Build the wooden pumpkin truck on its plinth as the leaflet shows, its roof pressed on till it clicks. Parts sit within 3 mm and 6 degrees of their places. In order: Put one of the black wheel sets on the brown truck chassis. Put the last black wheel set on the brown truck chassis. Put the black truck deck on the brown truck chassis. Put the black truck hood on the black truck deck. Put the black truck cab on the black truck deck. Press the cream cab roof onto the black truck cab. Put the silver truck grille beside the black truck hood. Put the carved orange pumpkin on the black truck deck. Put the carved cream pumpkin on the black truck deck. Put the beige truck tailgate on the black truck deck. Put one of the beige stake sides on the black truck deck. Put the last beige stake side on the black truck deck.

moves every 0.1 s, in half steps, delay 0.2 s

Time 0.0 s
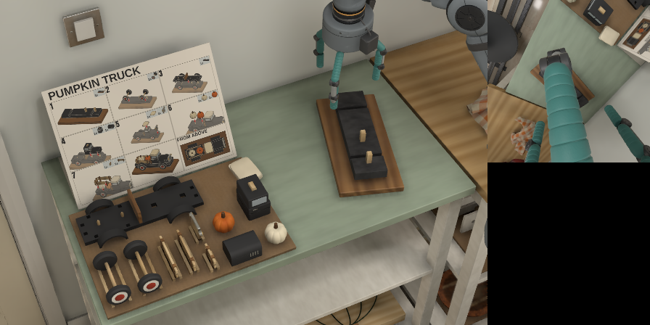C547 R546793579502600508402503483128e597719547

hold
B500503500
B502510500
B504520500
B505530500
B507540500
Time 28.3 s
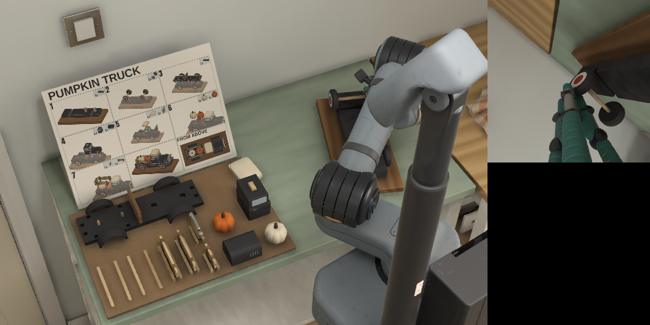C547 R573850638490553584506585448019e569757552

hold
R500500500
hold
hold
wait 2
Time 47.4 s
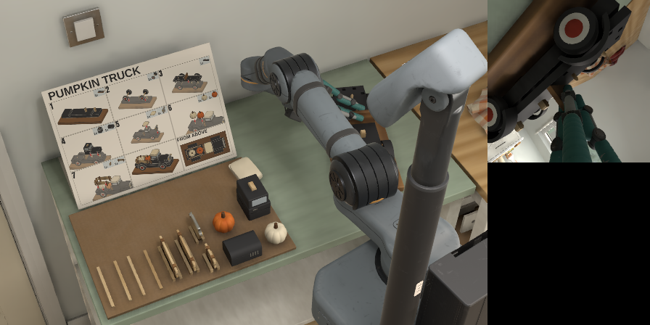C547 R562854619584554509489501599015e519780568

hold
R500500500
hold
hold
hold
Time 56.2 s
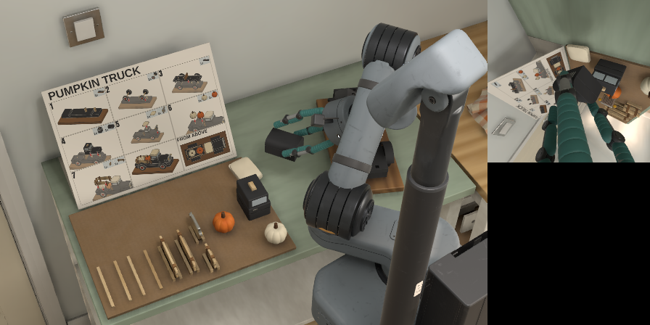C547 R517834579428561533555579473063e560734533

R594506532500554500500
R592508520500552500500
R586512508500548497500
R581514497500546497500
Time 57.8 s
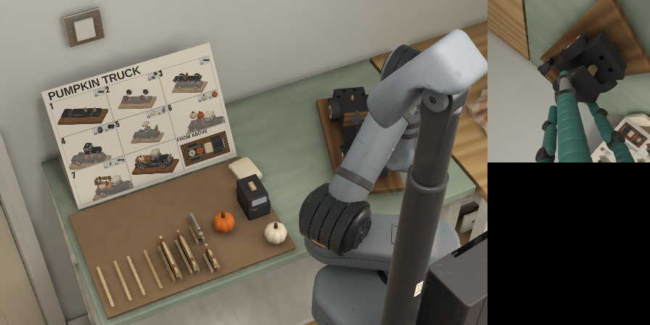C547 R567844589492562578507579438063e568740524

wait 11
R499502499
R499506499501500501500
R497510497
R497512497
R499510499499500501500
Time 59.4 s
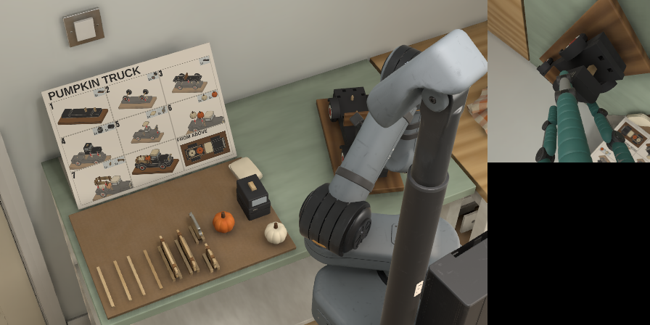C547 R566844589491562578507579439063e568740524

R500510500
R500510500
R500510500
R500510500
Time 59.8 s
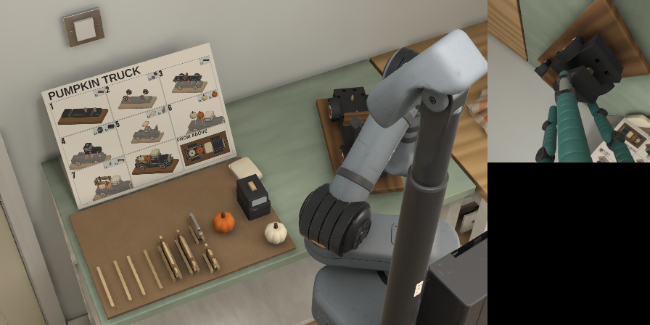C547 R566847589491562578506579438063e569742525

R500510500
R500512500
R500512500
R500510500
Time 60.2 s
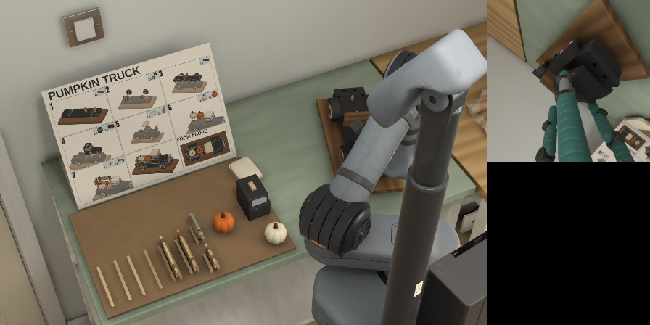C547 R566849589491562578506579439063e569745526

R500510500
hold
R499504499
hold
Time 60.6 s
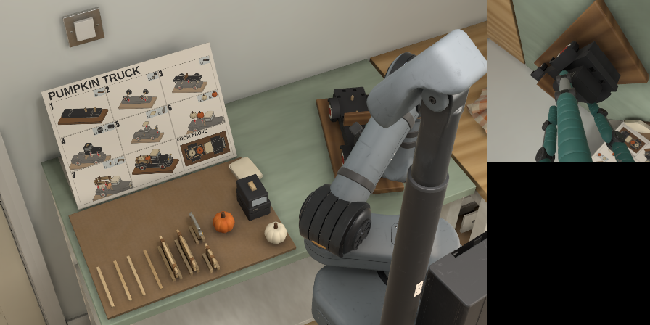C547 R566851589491562578506579438063e570747527

hold
hold
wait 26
R500500500500500500540
R500496500500500500540
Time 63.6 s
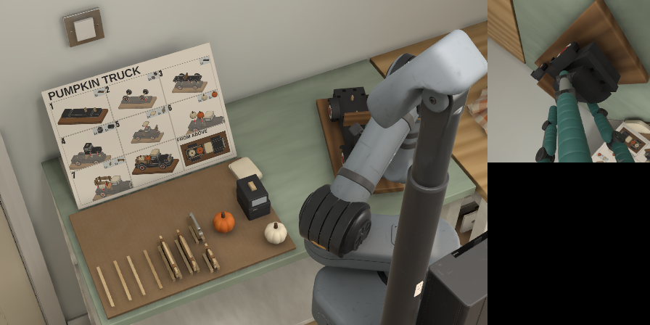C547 R566851589491561578506579439064e570747527

R500496500500500500540
R500494497500500500540
R500482492500500500535
R497466486500498500500
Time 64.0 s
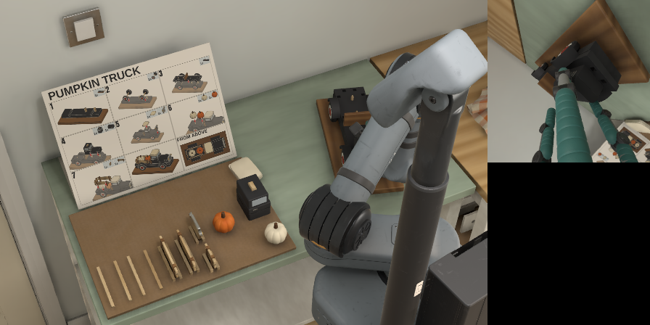C547 R566851589491561578506579439079e570747527

R483452495501486501500
R463446509501472501500
R442450519500458500500
R428456522500450500500
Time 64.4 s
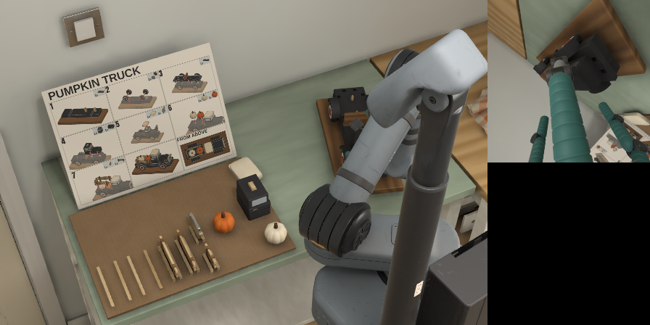C547 R565844587488561578508579440114e569741523

R422470514501446501500
R421482501501444501500
R423492490501444501500
R423498484500444503500
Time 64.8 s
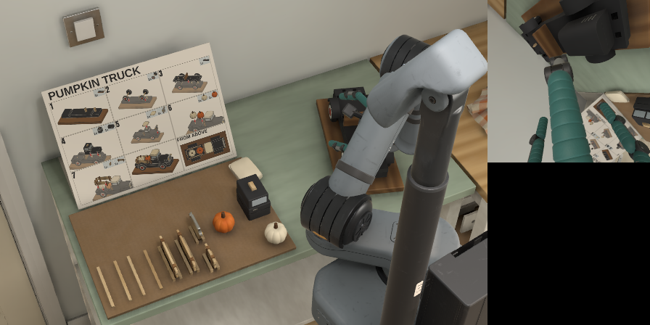C547 R551835591462561570528579446114e567734524

R422504480501444504500
R425506477501444504500
R426512473500444503500
R430516469501446501500
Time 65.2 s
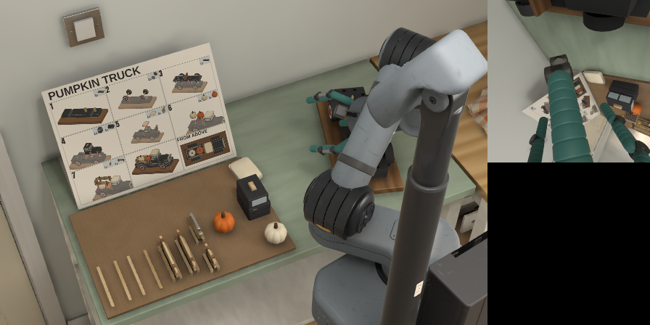C547 R535834588437560550546580462114e567736531

R434520464501448501500
R437522461501448501500
R443520461500450503500
R450518463500452503500
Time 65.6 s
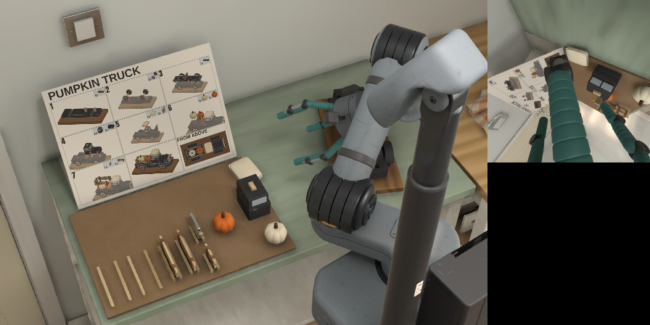C547 R521836582423559525556581481114e564741541

R454518464501454501500
R456516463501456501500
R456516463501456501500
R460518464500460500500
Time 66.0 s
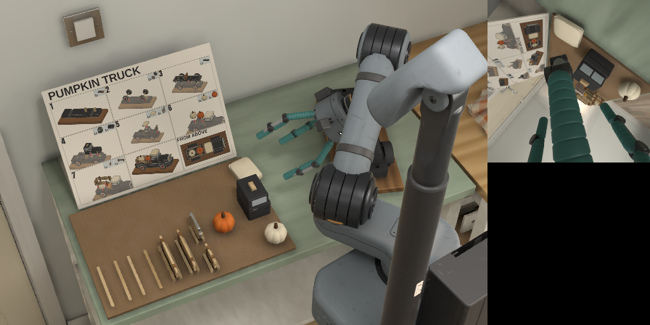C547 R510841574419558495558581503114e558747551

R466524472500472500500
R473526482501484501500
R484518490
R494506497500498500500
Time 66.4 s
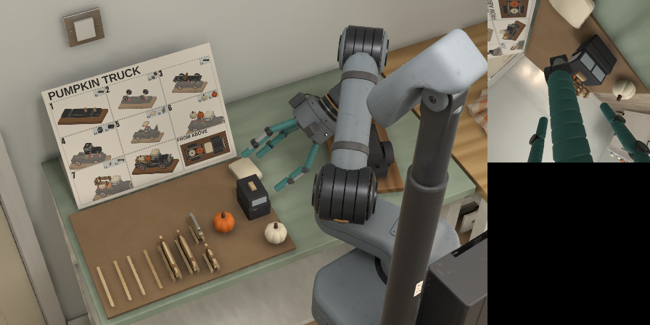C547 R501844566424558470554582521114e550753557

hold
hold
R494514497500502500486
R486528495
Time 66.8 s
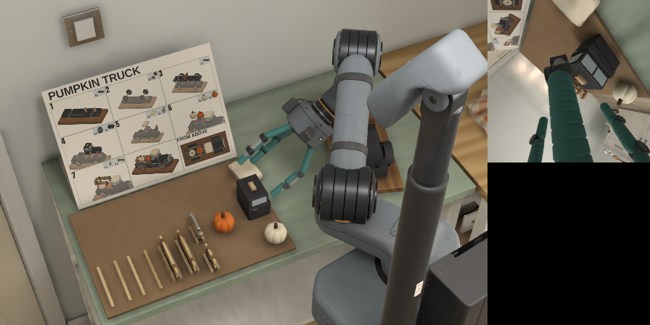C547 R498847564425557466552582524114e548755558

R482534493
R483534495499500499500
R486532495
R489528495
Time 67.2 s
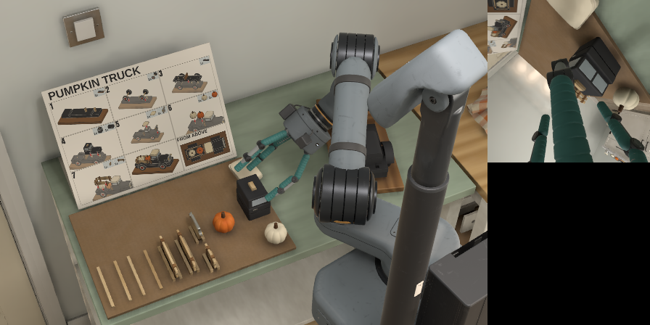C547 R496851564425557467552582523104e547758559

R493518496
hold
R500500500
hold
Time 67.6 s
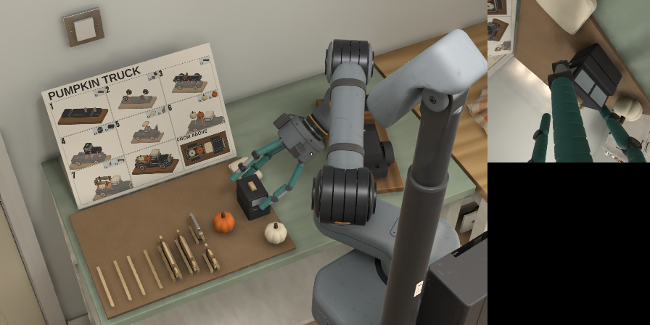C547 R493858562425557466553582522100e545763560

R500500500500502500471
R497502500
R496502499500500500500
hold
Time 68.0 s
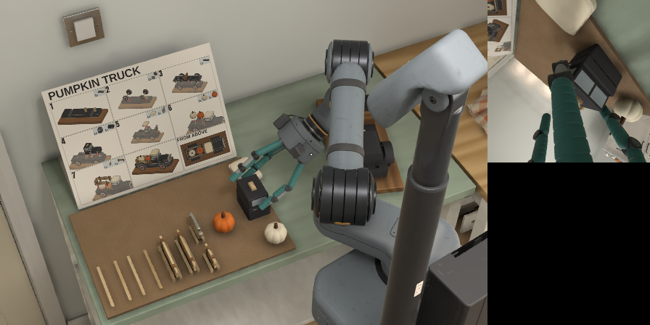C547 R493858562425558467553582522100e545763560

hold
R500502500
R500498500
R500482500
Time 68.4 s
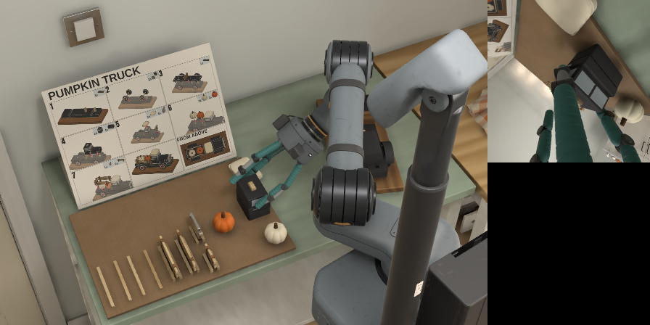C547 R492858562425558467553582522085e545763560

R503462503500502500500e500474480
R520450514500516500500e519458471
R539444529500532500500
R556442543500544503500
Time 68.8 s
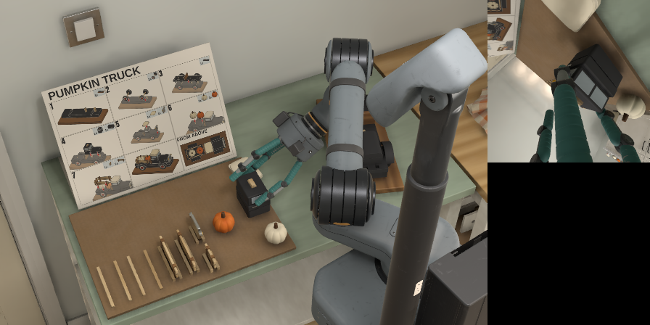C547 R492856562425558467553582522084e544760558

R566442550500548503500
R567446551499552501500
R567448551500552500500
R569450550500552500500
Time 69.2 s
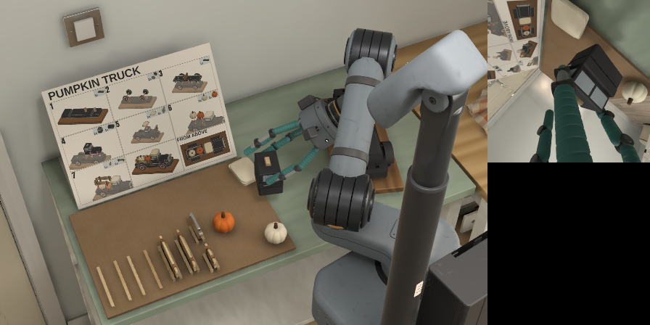C547 R501844569419558488557582508084e555748549

R570452551500552500500
R570456554500552500500
R570460554500552500500
R572466558500552500500
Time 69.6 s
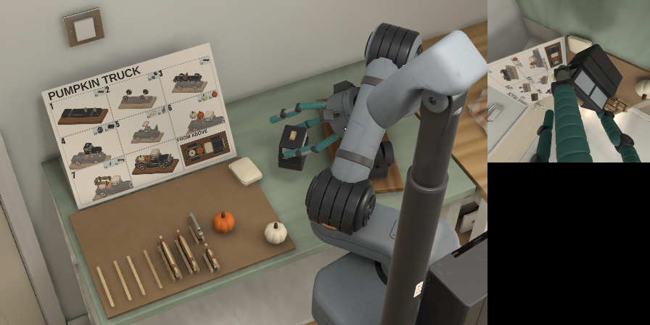C547 R518832582422558524555582483084e562738538

R573470562500552500500
R572476564500552500500
R570484560501552499500
R567492551501552499500
